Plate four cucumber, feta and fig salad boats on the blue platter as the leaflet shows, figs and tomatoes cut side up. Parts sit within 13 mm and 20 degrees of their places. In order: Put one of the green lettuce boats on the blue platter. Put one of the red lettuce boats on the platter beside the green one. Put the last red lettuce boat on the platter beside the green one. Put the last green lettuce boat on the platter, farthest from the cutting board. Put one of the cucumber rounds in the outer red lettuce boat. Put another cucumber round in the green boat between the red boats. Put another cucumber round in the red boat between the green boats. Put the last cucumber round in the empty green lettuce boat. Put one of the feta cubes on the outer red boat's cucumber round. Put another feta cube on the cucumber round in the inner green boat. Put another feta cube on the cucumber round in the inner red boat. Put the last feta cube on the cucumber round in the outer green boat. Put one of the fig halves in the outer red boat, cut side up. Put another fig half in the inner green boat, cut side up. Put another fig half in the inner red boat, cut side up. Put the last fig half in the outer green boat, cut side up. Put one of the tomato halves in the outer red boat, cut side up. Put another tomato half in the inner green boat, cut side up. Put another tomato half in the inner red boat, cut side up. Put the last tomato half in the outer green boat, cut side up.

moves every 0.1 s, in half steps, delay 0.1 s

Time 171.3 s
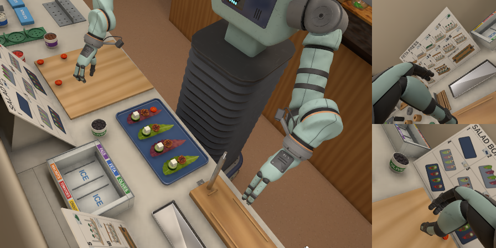C548 R443700467501600500442500418028t512519605i518560606m503559605e459613547 L570652345500600500568500573080t513510603i518411604m503410605e614659404

R396508523500536502500
R428516517500526502500
R461524508500516502500
R484518504
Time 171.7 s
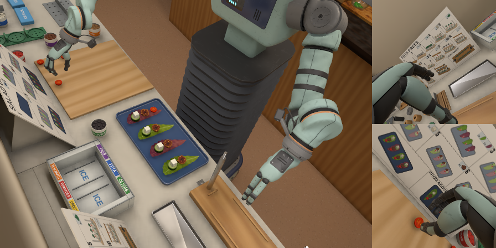C548 R420703472501600500421500439028t512519605i518560606m503559605e459616542 L570652345500600500568500573080t513510603i518411604m503410605e614659404

hold
hold
hold
hold
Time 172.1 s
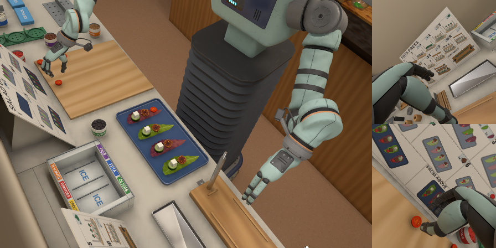C548 R419705472500600500420500440028t512519605i518560606m503559605e459617542 L570652345500600500568500573080t513510603i518411604m503410605e614659404

hold
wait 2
R504496499
hold
hold
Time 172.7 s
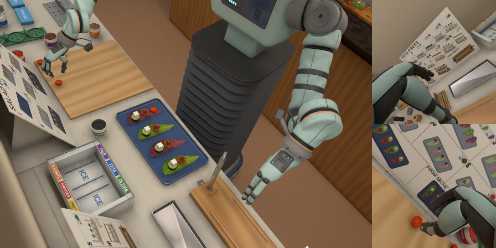C548 R419705471500600500420500440028t512519605i518560606m503559605e459617542 L570652345500600500568500573080t513510603i518411604m503410605e614659404

hold
R500508502t500496499i500504499m500504500
R502522502
R502534502t500496500i500503500
R500540502
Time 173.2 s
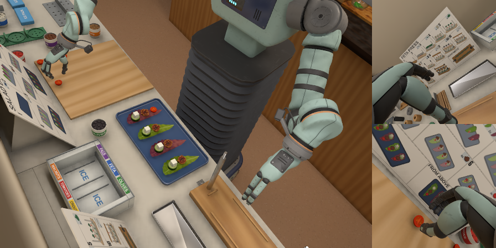C548 R419709471500600500420500440034t512516604i518563605m503563605e459621541 L570652345500600500568500573080t513510603i518411604m503410605e614659404

R502534502
R502524502
R502512500
R502502502
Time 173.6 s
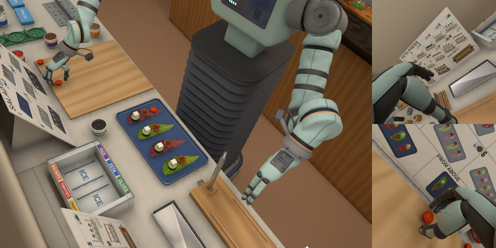C548 R419716472500600500420500440036t512515605i518564606m503563605e460625539 L570652345500600500568500573080t513510603i518411604m503410605e614659404

hold
hold
Rt501504500i500496500m500498500
Rt501510500i500491500m500492500
Rt500513500i500488500m500488500
